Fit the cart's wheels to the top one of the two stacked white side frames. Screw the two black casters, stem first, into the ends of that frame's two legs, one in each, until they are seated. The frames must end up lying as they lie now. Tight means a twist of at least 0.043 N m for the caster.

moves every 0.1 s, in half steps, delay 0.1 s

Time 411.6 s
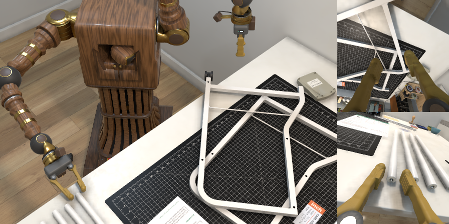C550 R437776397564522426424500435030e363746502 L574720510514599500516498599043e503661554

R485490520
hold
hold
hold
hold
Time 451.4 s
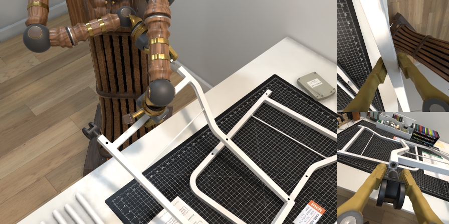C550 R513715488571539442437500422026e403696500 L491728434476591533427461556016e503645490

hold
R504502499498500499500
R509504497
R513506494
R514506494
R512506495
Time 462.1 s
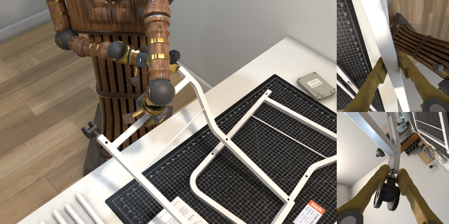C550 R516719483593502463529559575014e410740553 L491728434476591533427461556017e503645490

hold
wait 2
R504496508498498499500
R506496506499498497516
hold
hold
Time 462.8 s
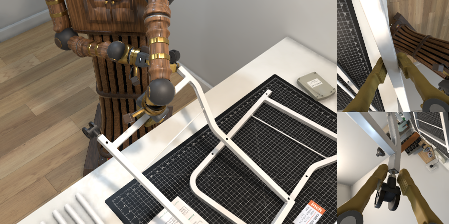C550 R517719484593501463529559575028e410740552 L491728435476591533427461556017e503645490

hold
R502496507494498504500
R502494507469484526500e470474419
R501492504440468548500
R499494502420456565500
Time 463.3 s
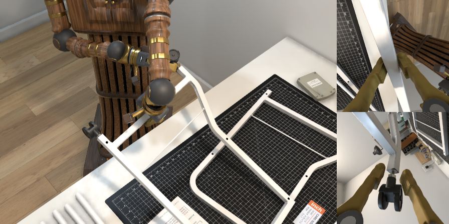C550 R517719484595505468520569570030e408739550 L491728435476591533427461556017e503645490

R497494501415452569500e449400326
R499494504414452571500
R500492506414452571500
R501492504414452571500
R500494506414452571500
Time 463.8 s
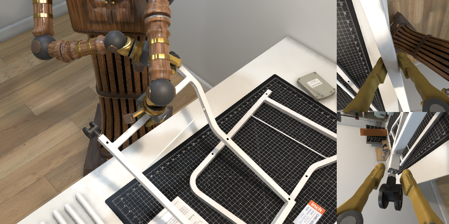C550 R517718483590541487460591510030e399720517 L492728435477591533427461556017e503645490

R502494507414452571500e539372418
R502494507414454571500
R502496507414454571500
R502496507414454571500
R503496509413454573500
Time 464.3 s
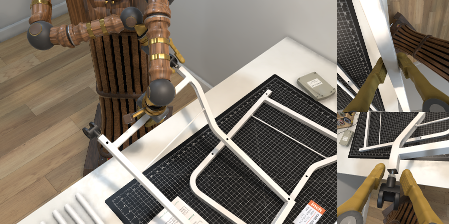C550 R518717483564573475431541441030e408692499 L491728435477591533427461556017e503645490

R503496509419458568500
R502498507445470547500
R499498504474486523500
hold
hold
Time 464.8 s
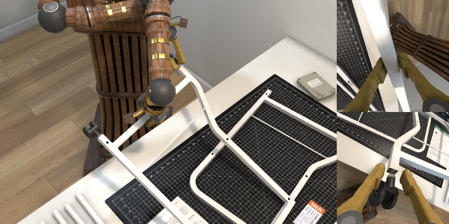C550 R518717484544577454443484419030e422673496 L491728434477591533427461556017e503645490

R500498506500500500500
hold
hold
R500502506500500500492
R500504506501500498479
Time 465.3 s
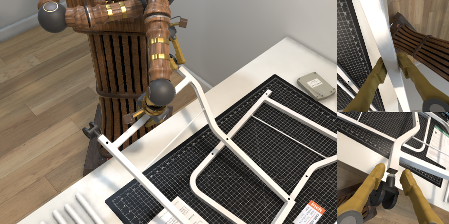C550 R518717484544577454443484419030e422673496 L491728434477591533427461556017e503645490

hold
hold
hold
hold
R500500506500500500494e491480495
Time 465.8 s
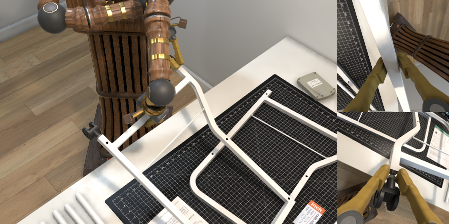C550 R518717484544577454443484419014e422673496 L491728434476591533427461556017e503645490

R500500506500500500504e494450494
R500498506e500420494
Re506410500
Re511412506
Re511412512
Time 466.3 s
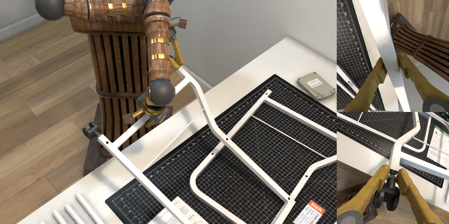C550 R518717484545577454443484419014e423661496 L491728434477591533427461556017e503645490

R499498504505504497500e508426513
R499498504526514479500
R497498501549528459500
R496502501565536448500
R496502501571538443500
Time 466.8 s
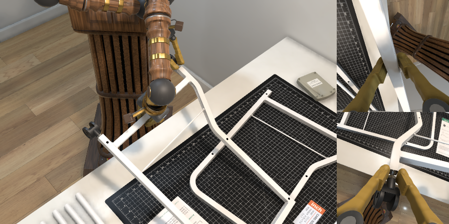C550 R518717484552577463434509425014e422649497 L491728434476591533427461556017e503645490

R498504506571538443500
R498504508572538441500
R498504508572538441500
R499504510572538441500
R500506513571538443500
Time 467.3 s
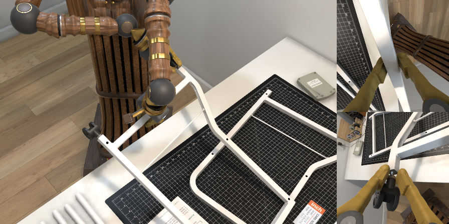C550 R517717482577562484436570469014e402672493 L491728434477592533427461556017e503645490

R499508515571538443500e451628541
R499508515572538441500e463632555
R501506515572538441500
R501506515572538441500
R503506516572538441500
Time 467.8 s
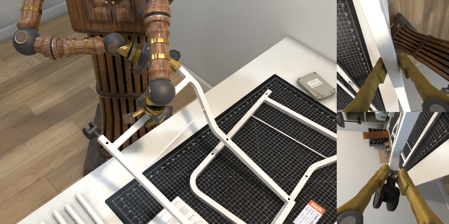C550 R517718482594531484475592530014e392703504 L491728434477592533427461556017e503645490

R503504516572538441500
R503504516572538441500
R504502514572538441500
R502502513566536446516
R503502511545524464500
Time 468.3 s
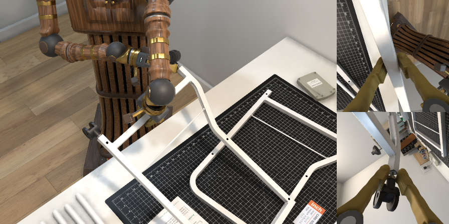C550 R517719483593502464528561574014e399734536 L491728434477591533427461556017e503645490

hold
hold
hold
R500500506
hold
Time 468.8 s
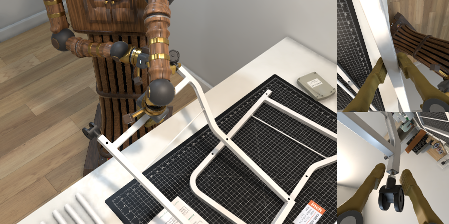C550 R517720484590497457540546579030e407739551 L491728434477591533427461556017e503645490

hold
hold
hold
R500494506469482526500
R500492506435464551500
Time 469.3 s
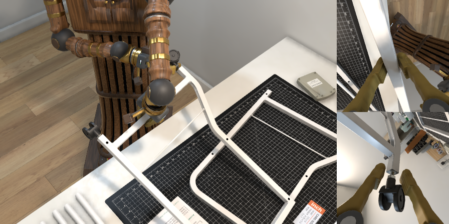C550 R517720484590497457539547579030e407739551 L491728434477591533427461556017e503645490

R497492501413452568500
R496494501409450574500
R497496503408450575500
R498496506408450577500
R496496505408448577500 L503502524
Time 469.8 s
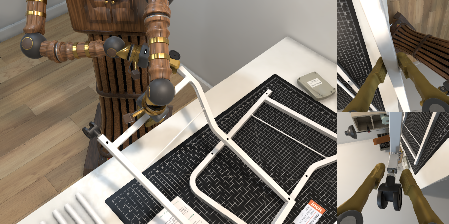C550 R517718483593532484473592527030e392706506 L492728435477591533427461556017e503645490

R498496506407448579500
R500496506407448579500
R501496509408450577500
R501496509408450577500
R501496509408450577500
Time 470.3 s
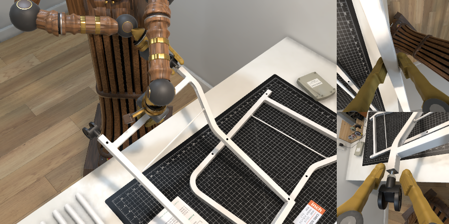C550 R518718483572567481433560457030e403669493 L491728435477591533427461556017e503645490

R501496509408450577500
R501496509413454573500e605416540
R500496506440468550500e569460529
hold
R499498504491496508500
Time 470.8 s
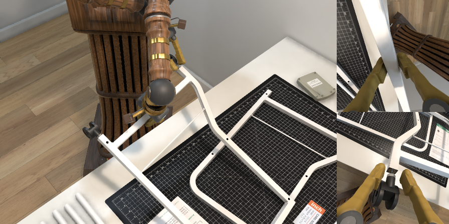C550 R518717484545577455442486420030e426643500 L492728435477591533427461556017e503645490

hold
hold
R501500509501500498492
R501500509501500498479
R499502508
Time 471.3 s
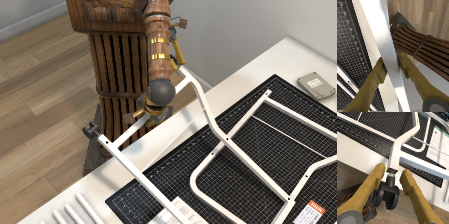C550 R518717484544577454443484419030e428642500 L491728435477591533427461556017e503645490

R500500506
hold
hold
hold
R498498506505502497500
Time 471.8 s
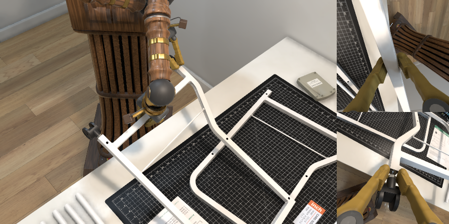C550 R518718484544577453443484420014e428642500 L491728435477591533427461556017e503645490

R499498504525514481500
R499500504548526461494
R497500503565534448500
R495502503571538443504
R496502505572538441500
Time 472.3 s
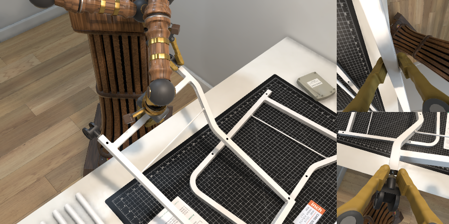C550 R518718483559576471431529434014e415653495 L491728434476591533427461556017e503645490

R498502508572540441500
R497504510571540443500
R497504510571538443500
R496506511571538443500
R498506514572538441500
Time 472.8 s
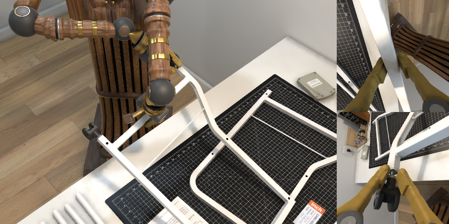C550 R517718483581557486441578480013e400674494 L491728434476592533427461556017e503645490

R498506514572538441500
R499504515572538441500
R499504515572538441500
R501504515572538441500
R502504513572538441500
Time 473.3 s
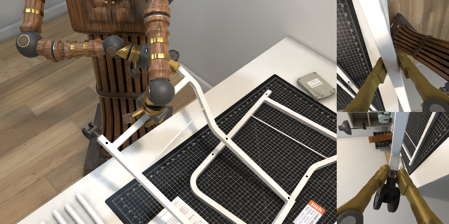C550 R517719483595525482484590541013e392710509 L491728434477592533427461556017e503645490

R503502511572540441500
R503502511572540441504
R503502511566536446517
R501502509546524462500
R500500506523512480500
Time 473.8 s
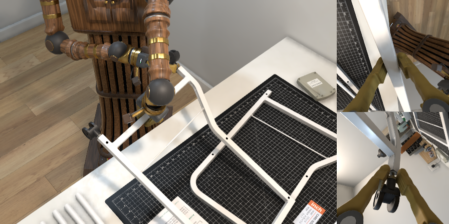C550 R517720484592499460535552578018e403737544 L491728435477591533427461556017e503645490

hold
hold
hold
hold
L503500522
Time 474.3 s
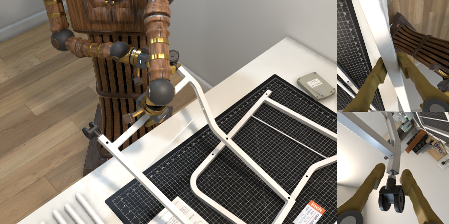C550 R517720484590497457540546579030e406740551 L491728435477591533427461556017e503645490

hold
R502496507
hold
hold
hold
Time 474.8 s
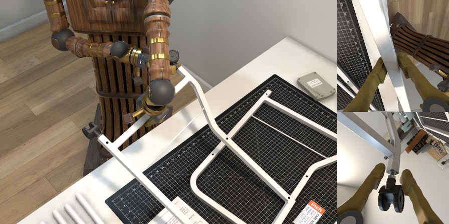C550 R517720484590497457540546579030e407740551 L491728435477591533427461556017e503645490

R502494507469482526500
R500492506437464551500
R497494501414454571500
R496496499408450575500
R497498503406448577500
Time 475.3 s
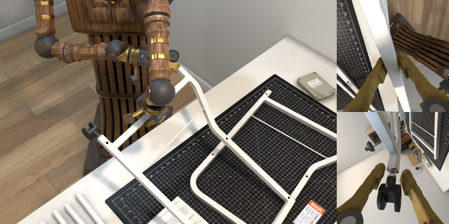C550 R517719484596512474507579561030e397730530 L491728434476591533427461556017e503645490

R497496503408448577500
R497498503408448577500
R499496504408450577500
R500496506407450579500
R501496509407450579500
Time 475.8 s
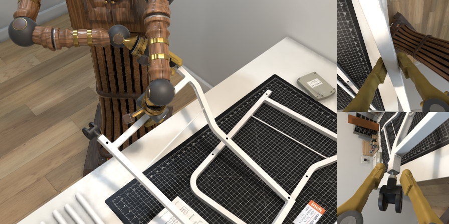C550 R518718483584553486446583487030e395687497 L491728435477591533427461556017e503645490

R501498509408450577500
R501496509408450577500
R501496509408450577500
R501496509413454573500e603416540
R502498507440468550500e567462528
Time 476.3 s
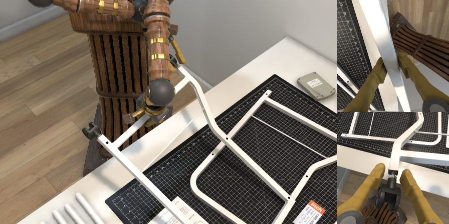C550 R518718484553577464434510425030e418649496 L491728435477591533427461556017e503645490

R501498504
R499498504491496508500
R499498504
hold
hold
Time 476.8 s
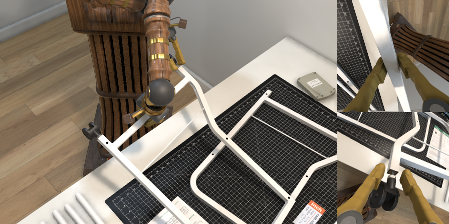C550 R518717484544577453443484419030e428642500 L491728435477591533427461556017e503645490

Re476544482
Re469580473
Re459602470
R499500504e465610478 Le518556485
Re469614486
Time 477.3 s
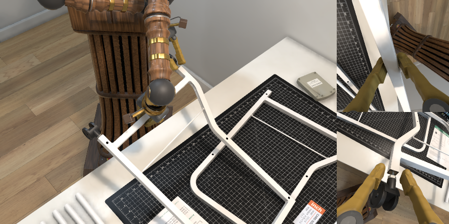C550 R518717484544577454443484419030e425652497 L491728434476591533427461556017e503645490

Re475612494
Re480610502
R501498504497498501497e487598508
R498498506475488519500e511548510
R498498508452474539493
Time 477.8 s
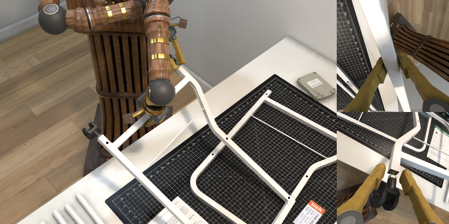C550 R518717484544577454444483419027e422675497 L491728434476591533427461556017e503645490

R499498510452476539500
R498498506471486524487
L505502523
hold
R500498506
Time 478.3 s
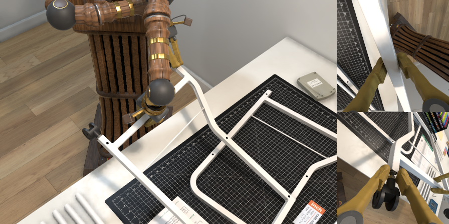C550 R518717485536572440460454421014e428672498 L491728434476591533427461556017e503645490

hold
R500498506501500498495e491492495
R500498506e489478494
Re492464493
R500498506519510487500
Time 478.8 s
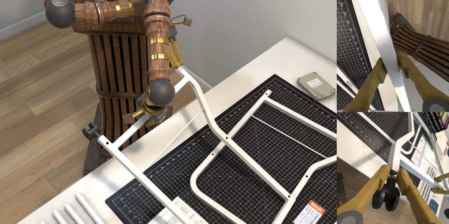C550 R518717485536572440460454421014e428670498 L491728434476591533427461556017e503645490

R499500504542524467500
R497496501563534449500
R495498503570538441500
R497498503572540441500
R498500506572540441500
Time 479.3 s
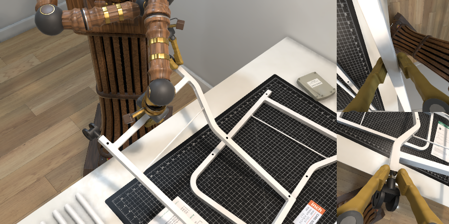C550 R517717484549578460437500423014e419675496 L491728434476591533427461556017e503645490

R498500506572540441500
R498502508572540439500
R498502508574538440500
R499502508574538440500
R501504511574538440500e457602562
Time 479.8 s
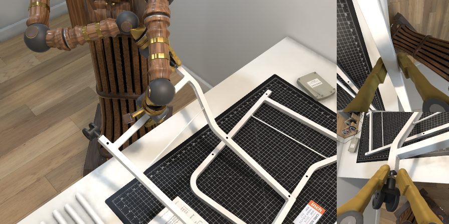C550 R517717483574565483434565463014e405695499 L491727434477592533427461556017e503645490

R501504511572540441500e468602572
R500504513572540441500e478600581
R500506513572540441500e489598587
R502504513574538440500e501594593
R504504514574538440500
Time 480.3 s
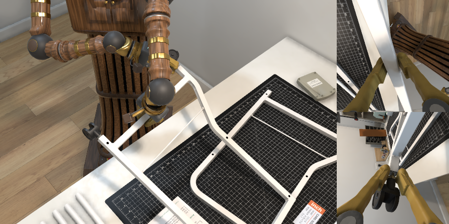C550 R516718483593534485470592524013e397718515 L491727434477591533427461556017e503645490

R504502514574538440500
R504502514572540439500
R504502514572538441500
R504502514572538441517
R502502513555528455500
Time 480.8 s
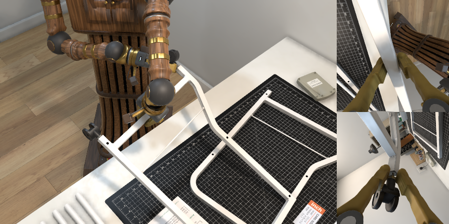C550 R516719483594503466523565572014e404738544 L491728434477591533427461556017e503645490

R501502511531516474500e528506536
Re504496493
R499500504500502500500
R501498504477488520500
R503494505446472543500
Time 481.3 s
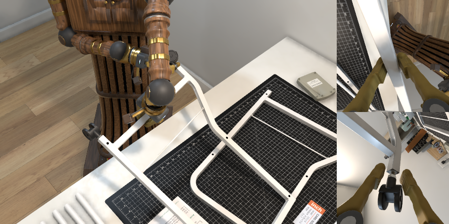C550 R516720484590496457539546579030e412741559 L491728434477591533427461556017e503645490

R501492503421458563500
R498494499411452572500
R497496501408450575500
R499494504408448577500
R501494504408448577500
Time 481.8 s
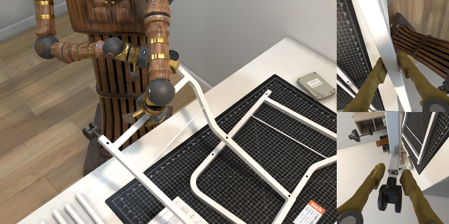C550 R517719484595525482484590540031e398728527 L491728435477591533427461556017e503645490

R501492504408448577500
R502494507408450577500e536354400
R502494507408450577500
R503494509408450575500
R504494508408450575500
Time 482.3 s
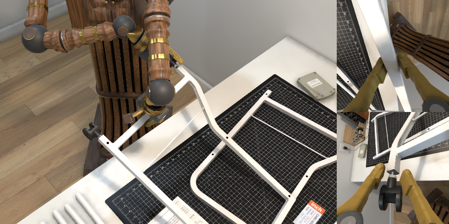C550 R517718484574565482434565462031e402697501 L491728435477591533427461556017e503645490

R504496508410450576500
R504498508410452576500
R501498509411452574500e582406506
R501498509414454571500
R502498507437466553500
